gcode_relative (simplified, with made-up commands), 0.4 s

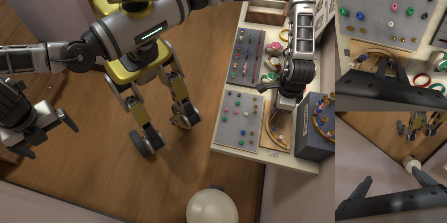R 252 -392 272, 0 0 -100, 0 100 0, 110. L 474 246 56, 0 0 -100, -63 78 0, 25. Base. Camera 627 -238 812, -43 20 -88, 56 82 -9

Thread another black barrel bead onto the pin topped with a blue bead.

T2 G91 G1 X-8.2 Y-1.8 Z33.0
